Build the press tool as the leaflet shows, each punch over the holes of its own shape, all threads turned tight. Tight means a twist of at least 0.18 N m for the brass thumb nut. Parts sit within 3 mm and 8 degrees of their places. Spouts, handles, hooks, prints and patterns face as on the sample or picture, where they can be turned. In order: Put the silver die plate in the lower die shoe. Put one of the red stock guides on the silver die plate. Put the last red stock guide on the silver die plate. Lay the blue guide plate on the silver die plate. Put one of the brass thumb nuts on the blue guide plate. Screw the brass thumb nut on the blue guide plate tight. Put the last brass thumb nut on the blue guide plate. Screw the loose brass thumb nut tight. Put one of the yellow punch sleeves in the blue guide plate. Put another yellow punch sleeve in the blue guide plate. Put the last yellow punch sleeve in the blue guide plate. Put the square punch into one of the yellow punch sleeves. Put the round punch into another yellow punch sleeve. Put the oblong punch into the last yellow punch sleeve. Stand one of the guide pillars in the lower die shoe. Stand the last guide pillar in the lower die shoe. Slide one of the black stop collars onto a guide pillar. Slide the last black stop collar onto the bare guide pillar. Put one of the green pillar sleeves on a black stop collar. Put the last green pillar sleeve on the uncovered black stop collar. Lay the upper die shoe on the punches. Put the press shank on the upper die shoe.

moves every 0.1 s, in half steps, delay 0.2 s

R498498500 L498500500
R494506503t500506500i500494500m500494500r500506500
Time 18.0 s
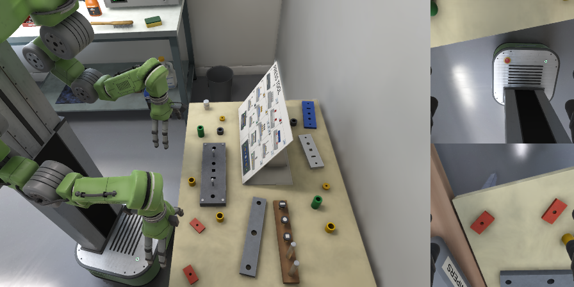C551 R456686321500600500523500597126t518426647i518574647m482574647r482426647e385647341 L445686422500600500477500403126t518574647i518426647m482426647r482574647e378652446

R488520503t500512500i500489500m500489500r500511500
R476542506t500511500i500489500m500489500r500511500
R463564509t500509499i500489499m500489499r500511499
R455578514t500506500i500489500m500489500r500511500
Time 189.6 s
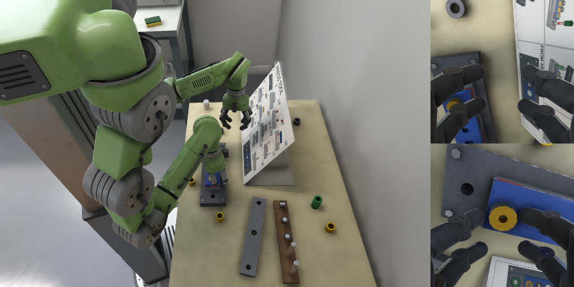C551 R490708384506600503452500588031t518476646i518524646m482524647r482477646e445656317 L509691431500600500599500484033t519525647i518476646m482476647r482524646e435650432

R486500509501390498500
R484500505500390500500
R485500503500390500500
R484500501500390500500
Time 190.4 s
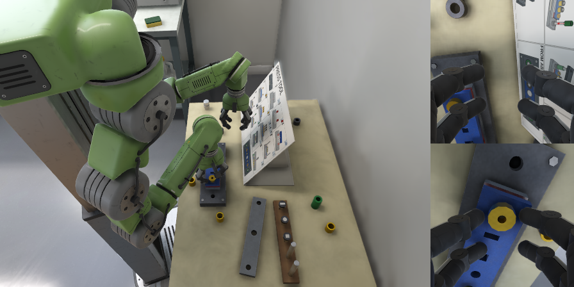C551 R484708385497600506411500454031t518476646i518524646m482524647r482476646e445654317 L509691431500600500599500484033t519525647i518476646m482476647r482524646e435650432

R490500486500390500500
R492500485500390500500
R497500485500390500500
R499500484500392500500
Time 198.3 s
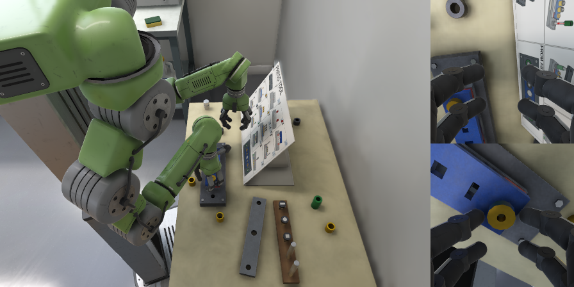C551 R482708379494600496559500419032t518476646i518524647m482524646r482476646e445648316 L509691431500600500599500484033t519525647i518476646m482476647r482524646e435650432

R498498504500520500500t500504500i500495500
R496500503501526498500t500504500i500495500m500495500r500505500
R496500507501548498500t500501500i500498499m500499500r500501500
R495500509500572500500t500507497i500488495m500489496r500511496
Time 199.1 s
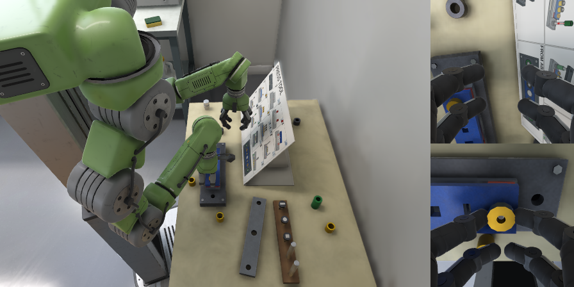C551 R481708382494600501481500402018t518482646i518517646m482505642r482494642e445651316 L509691431500600500599500484033t519525647i518476646m482476647r482524646e435650432

R509498514500614500500t501520492m500485493r500515493
R512500511500614500500
R514500507500614500500t500519492i500473488m500486493r500514493
R514500503500616500500t500517493i500475489m500488494r500512494
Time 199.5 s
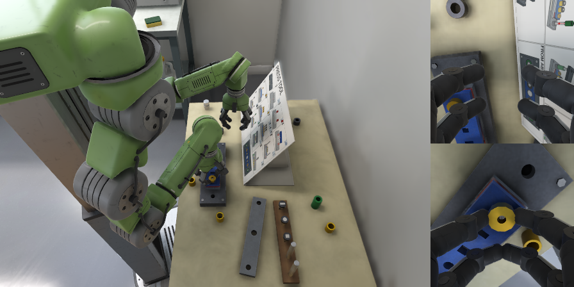C551 R484708386497600506414500449018t519483646i518517646m482505642r482494642e445653317 L508691431500600500599500484033t519525647i518476646m482476647r482524646e435649432

R514500498500614500500t500515494i500477490m500490495r500510495
R515500497500614500500t500514494i500479491m500492496r500508496
R514500491500614500500t500513495i500480492m500493497r500507497
R513500489500614500500t500512495i500481493m500494497r500506497
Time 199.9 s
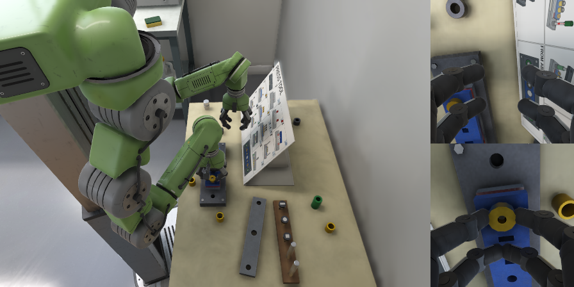C551 R487708386502600507403500522018t518483646i518517646m482505642r482494642e445654317 L509691431500600500599500484033t519525647i518476646m482476647r482524646e435649432

R509500487500614500500
R507500486500614500500t500511496i500481493m500495498r500506498
R504500484500614500500i500482493r500505498
R500500482500614500500
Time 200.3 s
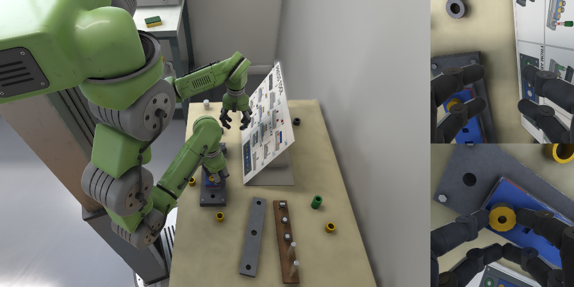C551 R490708383506600503463500593019t518483646i518518646m482506642r482494642e445655317 L509691431500600500599500484033t519525647i518476646m482476647r482524646e435649432

R498502483500614500500
R493500483500614500500t501510496i500483494m500496498r500504498
R490500486500614500500i500484494
R489502487500610500500m500497498
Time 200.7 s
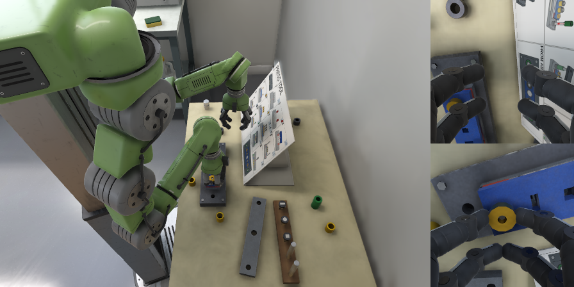C551 R490708380507600498537499593019t518483646i518518646m482506643r482494643e445656317 L509691431500600500599500484033t519525647i518476646m482476647r482524646e435649432

R487500491500600500500r500503499
R488500494500582500500
R493500496500548500500i500483494m500496498r500504498
R496500498
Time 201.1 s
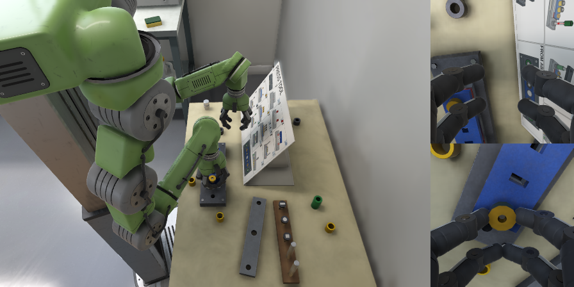C551 R487708378503600494592499540019t519483646i518518646m482506642r482494643e445656317 L509691431500600500599500484033t519525647i518476646m482476647r482524646e435649432

hold
Rt499511496i500482493m500494498r500505498
Rt500509497i500486495m500496498r500504498
R498498499t500503499i500495499m500499500r500501500
Rt500499500i500501500m500501500r500499500
R498498499t500499500i500501500m500502500
R498498499500496500500t500498500i500502500m500502500r500498500
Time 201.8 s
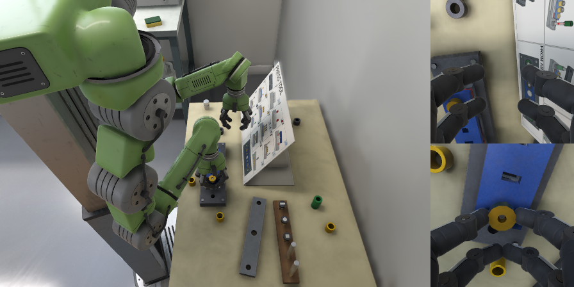C551 R487708377502600494596499528020t519482646i518518647m482507643r482493643e445657317 L509691431500600500599500484033t519525647i518476646m482476647r482524646e435649432

R502498501500478500500t500498500i500502500m500503500r500497500
R505500503500452500500t500495500i500504500m500508501r500492501
R508500506500422500500t500497500m500511502r500489502
R511500510500402500500t500498500m500511503r500489503
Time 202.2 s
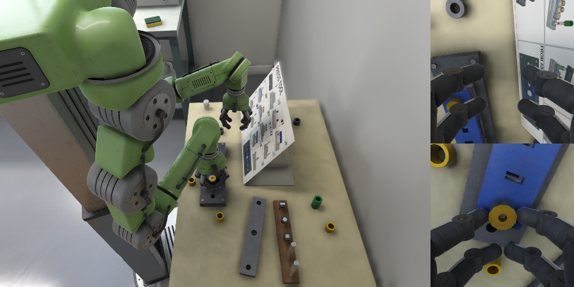C551 R487708378503600494592500539025t519480646i518521647m482509643r482491643e445656317 L509691431500600500599500484033t519525647i518476646m482476647r482524646e435649432

R510500512498392499500m500508503r500491503
R507500513498390499500t500499500m500505502
R502498514500390500500m500503501r500497501
R501498516500390500500r500498500
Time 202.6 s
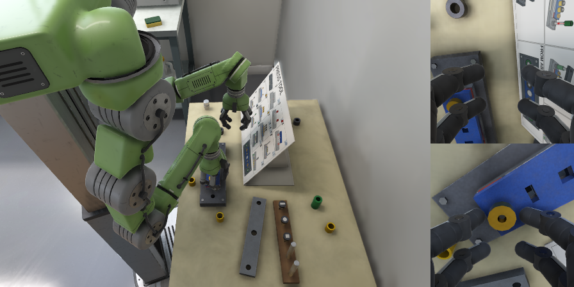C551 R490708380507600497542500591031t519477646i518524647m482521646r482479646e445656317 L509691431500600500599500484033t519525647i518476646m482476647r482524646e435649432

R497500514500388500500
R494500512500390500500m500501500r500499500
R491500513500390500500
R489498512500388500500
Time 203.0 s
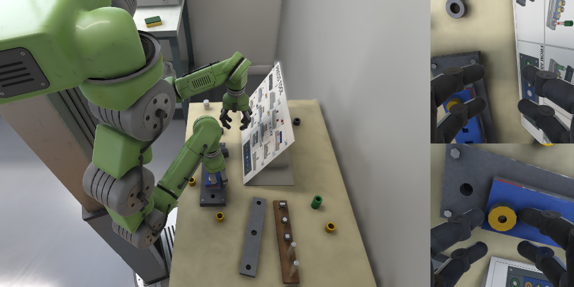C551 R490708383507600502461500592032t519476646i518524647m482523647r482477646e445655317 L509691431500600500599500484033t519525647i518476646m482476647r482524646e435649432

R486500509500390500500
R486500506500390500500
R483500502500390500500
R482498500500388500500
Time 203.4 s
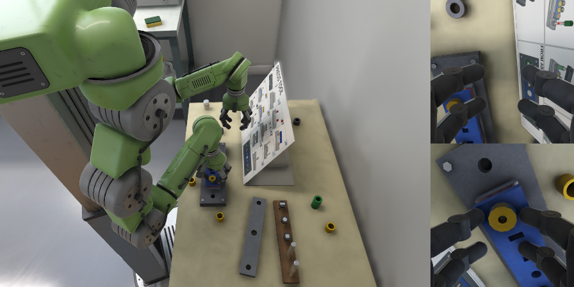C551 R487708386502600507403500523032t519476646i518524647m482524647r482476646e445654317 L509691431500600500599500484033t519525647i518476646m482476647r482524646e435649432

R483498498500390500500
R485500494500390500500
R485500490500390500500
R488500489500390500500
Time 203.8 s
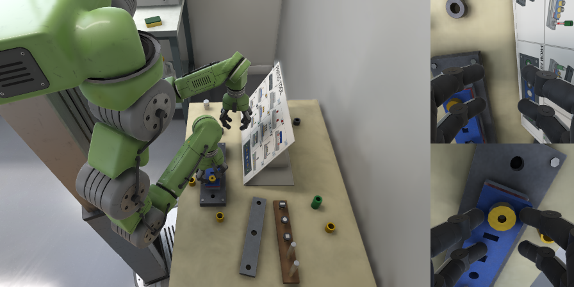C551 R484708386497600506412500452032t519476646i518524647m482524647r482476646e445653317 L509691431500600500599500484033t519525647i518476646m482476647r482524646e435649432

R491500486500388500500
R494498486500388500500
R497498485500390500500
R499500484500392500500
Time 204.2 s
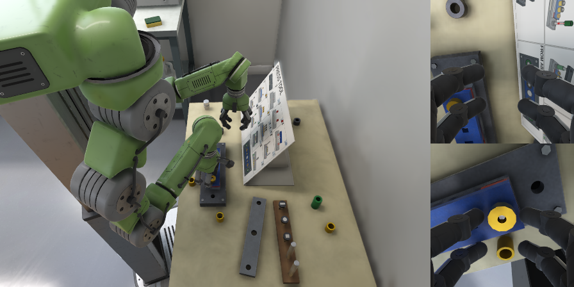C551 R482708383494600502477500403032t519476646i518524647m482524647r482476646e445651317 L509691431500600500599500484033t519525647i518476646m482476647r482524646e435649432

R503500486500402500500
R503500490500420500500
R503500495500454500500
hold
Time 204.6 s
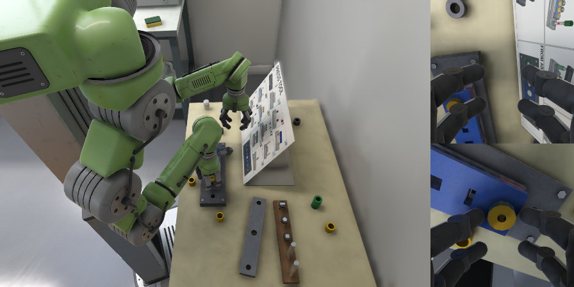C551 R482708380494600497550500414032t519476646i518524647m482524647r482476646e445649316 L509691431500600500599500484033t519525647i518476646m482476647r482524646e435649432

R498498499500498500500
hold
hold
R499500502501508498500t500502500i500496500m500497500r500502500
R498500504501516498500t500504500i500494500m500495500r500505500
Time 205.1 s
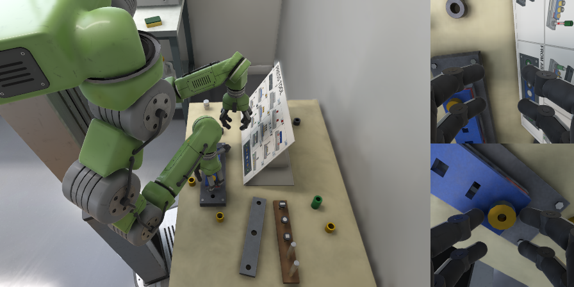C551 R482708379494600496562500421032t519476646i518524647m482524647r482476646e445648316 L509691431500600500599500484033t519525647i518476646m482476647r482524646e435649432

R498500504500520500500t500504500
R496500503500526500500t500504500i500494500m500495500r500505500
R495500504500548500500t500504500i500499499m500496500r500504500
R495500509500574500500t500503499i500493497m500495498r500505498
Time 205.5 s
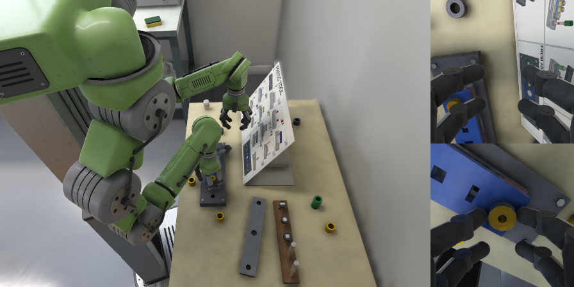C551 R482708380494600497552500414024t519480646i518520647m482519647r482480646e445649316 L509691431500600500599500484033t519525647i518476646m482476647r482524646e435649432

R497500514500594500500t500511496i500482493m500485494r500515494
R499500515500606500500t500518492i500473488m500476488r500524488
R503500515500614500500t500519491i500472486m500477488r500522488
R506500514502614501500t500520491i500471486m500484492r500516492
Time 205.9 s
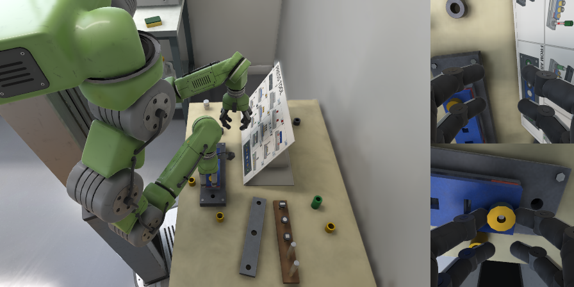C551 R481708381494600500505500400020t519482646i518518646m482513645r482487644e445650316 L509691431500600500599500484033t519525647i518476646m482476647r482524646e435649432

R509500514500614500500i500473488m500486494r500514494
R512500511500614500500t500519492
R514500507500614500500t500518493r500513494
R516500504500614500500t500517493i500475489m500488494r500512494
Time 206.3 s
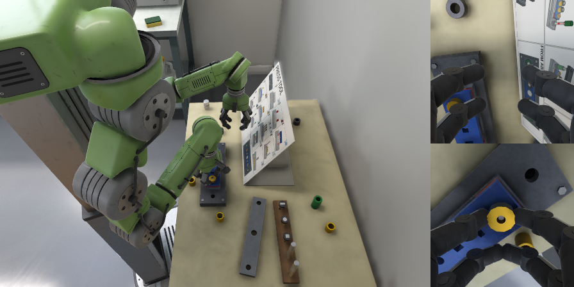C551 R483709385495600505428500430018t518483646i518517646m482505642r482494642e445653317 L509691431500600500599500484033t519525647i518476646m482476647r482524646e435649432

R516500499500614500500t500515494i500477490m500490495r500510495
R515500497500614500500t500514494i500479491m500492496r500508496
R513500493500614500500t500512495i500480492m500494497r500506497
R512500490500614500500t500512496i500481493r500505498
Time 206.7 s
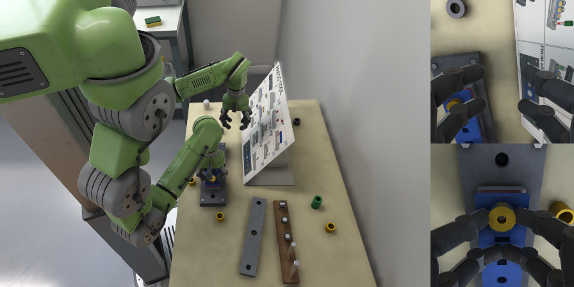C551 R487709386501600507402500520018t518483646i518517646m482505642r482494642e445654317 L509691431500600500599500484033t519525647i518476646m482476647r482524646e435649432

R511500488500614500500m500495498
R508500484500612500500
R504500484500614500500t500511496i500482494r500505498
R500500482500614500500t500510496i499484494m500497498r500503498
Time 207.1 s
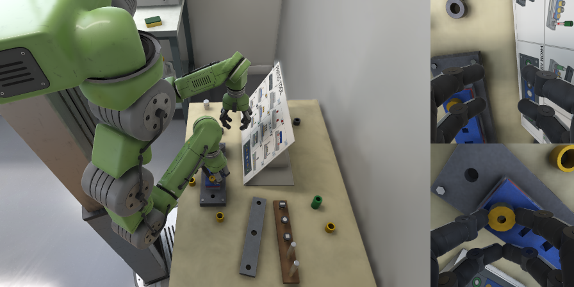C551 R489709384506600504442500581019t518483646i518517646m482506643r482494643e445655317 L509691431500600500599500484033t519525647i518476646m482476647r482524646e435649432

R496500482500614500500t500509496i499486495m500498499r500502499
R493502483500614500500t501508497i499487496m500499500r500501500
R490500486500612500500t501507497i499487496m500500501r500500501
R489500487500610500500i499486496m500499500r500501500
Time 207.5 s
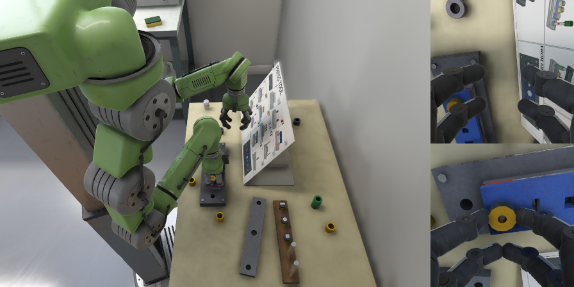C551 R490709381507600499524499597019t518483646i518518647m482506643r482493642e445656317 L509691431500600500599500484033t519525647i518476646m482476647r482524646e435649432

R487502491500600500500t500508497i499486495
R488500494499582502500t500508497i499487495
R491500495499548502500
hold
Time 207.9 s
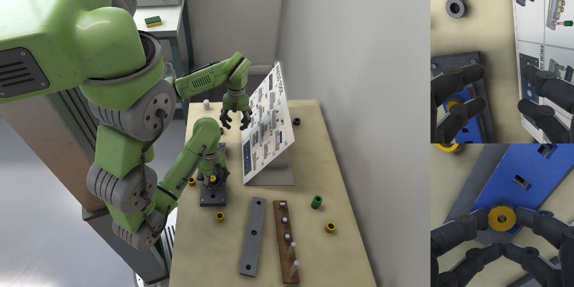C551 R488709378504600495587499550019t519482646i518518647m482507644r482493643e445656317 L509691431500600500599500484033t519525647i518476646m482476647r482524646e435649432

hold
R498500499
Rt500506498i499490497
R498498499t500502499i500496499m500499500r500501500
Rt500499500i500501500m500501500r500499500
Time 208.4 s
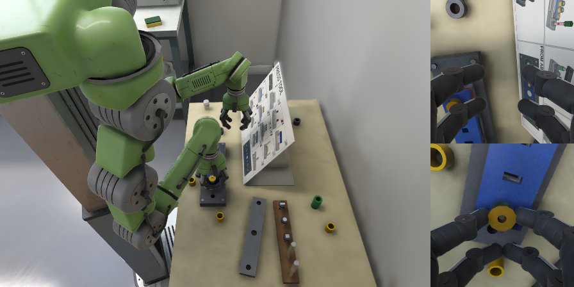C551 R487709378502600494595500530019t519482646i518518647m482507644r482493643e445657317 L509691431500600500599500484033t519525647i518476646m482476647r482524646e435649432

R498498499t500499500i500501500m500502500r500498500
R498498499500496500500t500498500i500502500m500502500r500497500
R502498501501476498500t500497500i500502500m500503500r500497500
R505498503501452498500t500495500i500505500m500508501r500492501
R508498506500424500500i500504500m500512502r500489502
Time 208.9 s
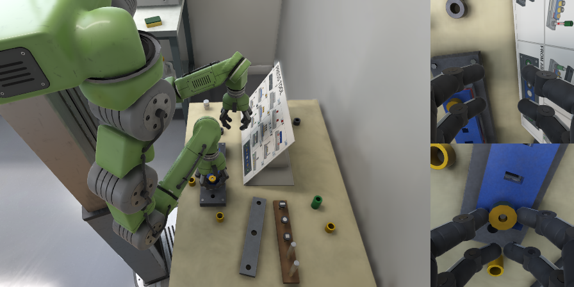C551 R487708377503600494593500537025t519480646i518521647m482509644r482490643e445656317 L509691431500600500599500484033t519525647i518476646m482476647r482524646e435649432

R509500509498402499500t500498500i500502499m500511502r500489502
R508500511498394499500m500508502r500492502
R506500514500390500500m500505501
R503500515500390500500
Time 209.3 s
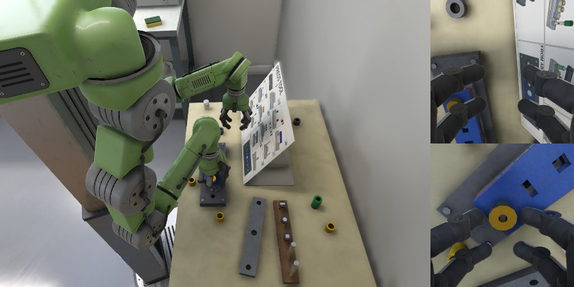C551 R489708379506600496558500582032t519476646i518524647m482520645r482480645e445656317 L509691431500600500599500484033t519525647i518476646m482476647r482524646e435649432

R501500516500390500500
R497500514500390500500r500499500
R494500512500390500500
R491500513500392500500
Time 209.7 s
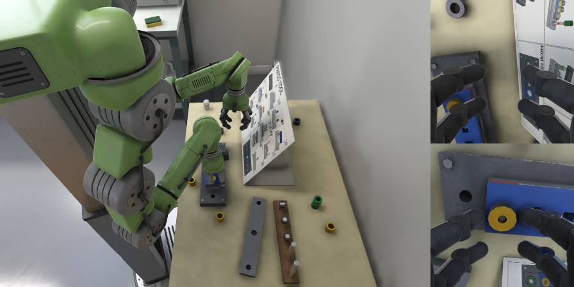C551 R490708383507600502478500598032t519476646i518524646m482523646r482477646e445656317 L509691431500600500599500484033t519525647i518476646m482476647r482524646e435649432

R489498512500392500500
R486498509500390500500
R484500505500390500500
R483500502500390500500
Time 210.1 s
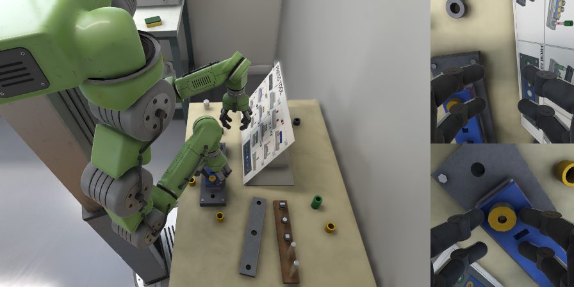C551 R488708385504600506414500551032t519476646i518524646m482523646r482477646e445655317 L509691431500600500599500484033t519525647i518476646m482476647r482524646e435649432

R484500501500390500500
R484500496500392500500
R485500494500390500500
R487498491500390500500
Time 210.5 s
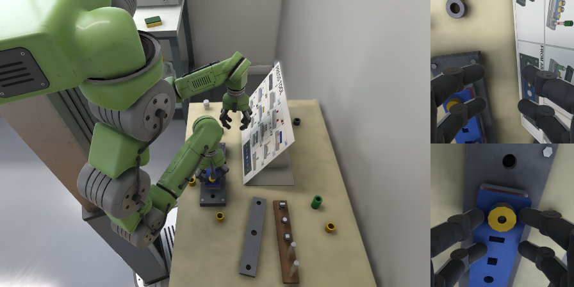C551 R484709386497600506408500461032t519476646i518524646m482523646r482477646e445653317 L509691431500600500599500484033t519525647i518476646m482476647r482524646e435649432

R489498487500390500500
R491500486500390500500
R494500486500390500500
R497500485500392500500
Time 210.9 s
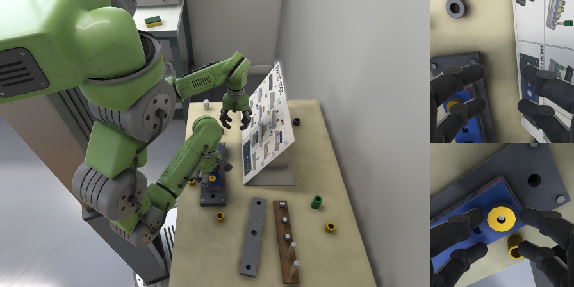C551 R482709383494600502467500406032t519476646i518524646m482523646r482477646e445651317 L509691431500600500599500484033t519525647i518476646m482476647r482524646e435649432

R499500484500394500500
R500500487500404500500
R503498490500420500500
R503500495500454500500
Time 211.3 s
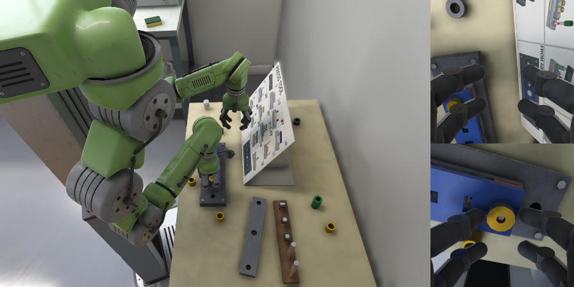C551 R482709380494600497542500409032t519476646i518524646m482523646r482477646e445649316 L509691431500600500599500484033t519525647i518476646m482476647r482524646e435649432

R501500498500486500500
R498500499500498500500
hold
Rt500502500i500498500m500498500r500502500
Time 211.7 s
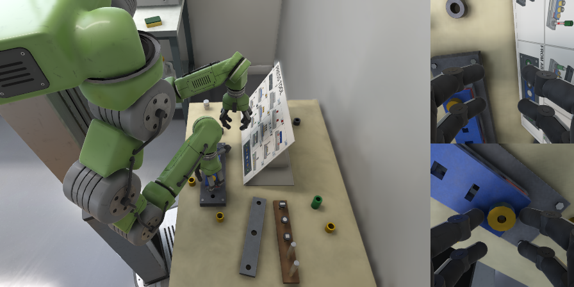C551 R482709379495600496560500420032t519476646i518524646m482523646r482476646e445648317 L509691431500600500599500484033t519525647i518476646m482476647r482524646e435649432

R497498501500508500500t500508500i500493500m500492500r500507500
R496498503500518500500t500511500i500489500m500489500r500511500
R495498504500530500500t500510500i500489500m500490500r500511500
R497500505501544498500t500506498i500491497m500492497r500508497
R497500510501568498500t500516491i500476487m500480489r500520489
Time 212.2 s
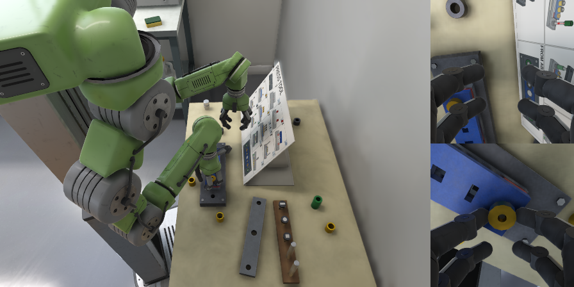C551 R482708380494600496553500415021t519482647i518519647m482516646r482484646e445648317 L509691431500600500599500484033t519525647i518476646m482476647r482524646e435649432

R496500512500590500500t500526485i500463477m500470480r500530480
R500500513502598501500t500527485i500463478
R502498514502600501500t500529485i500462478m500474484r500526484
R504498513500602500500r500525485
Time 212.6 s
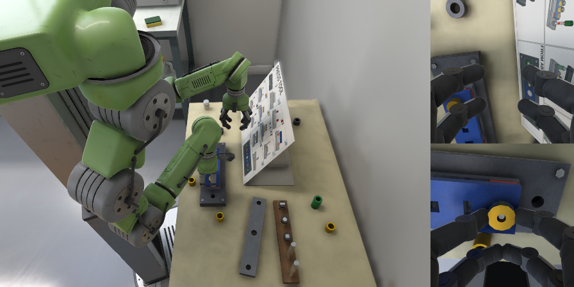C551 R481709382493600501491500400018t518483646i518517645m482505641r482495641e445651316 L509691431500600500599500484033t519525647i518476646m482476647r482524646e435649432

R507498513500602500500
R509498509500600500500
R510498507500600500500
R511498506500602500500
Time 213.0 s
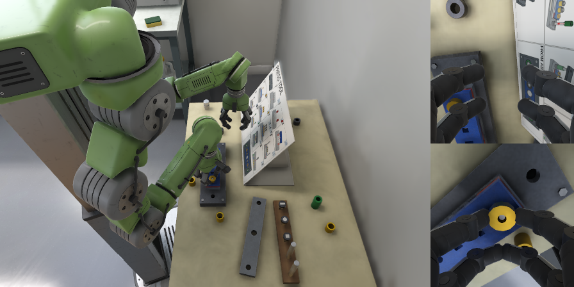C551 R483709385496600506425500434017t518483646i518517646m482505641r482495641e445653317 L509691431500600500599500484033t519525647i518476646m482476647r482524646e435649432

R512498502500602500500
R513498500500600500500
R513498498500598500500
R510498494500588500500
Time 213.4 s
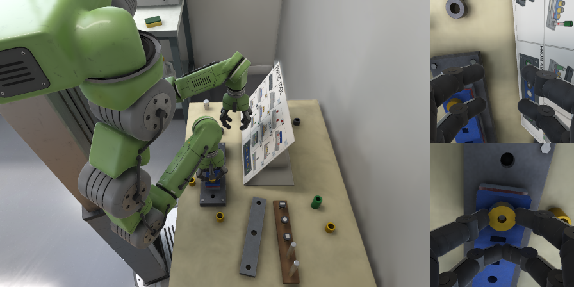C551 R486709386500600508400500504017t518484646i518517646m482505641r482495641e445654317 L509691431500600500599500484033t519525647i518476646m482476647r482524646e435649432

R508498493500578500500
R508498493500578500500
R506498492500578500500
R504498493500560500500
